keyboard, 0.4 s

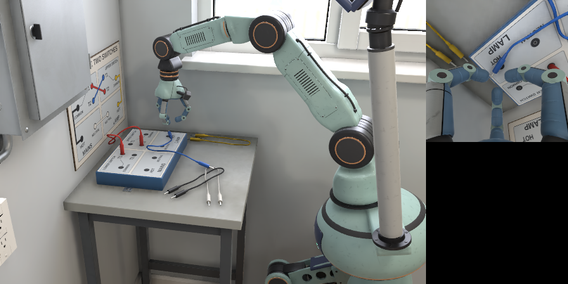R -134 572 1368, 0 100 -1, -98 0 -21, 26, tips 0 -22 133, 18 11 133, -18 11 132. Base. Camera 1465, 1 43 90, 100 -1 0

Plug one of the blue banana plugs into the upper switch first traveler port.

> a3 f16 s3 q1
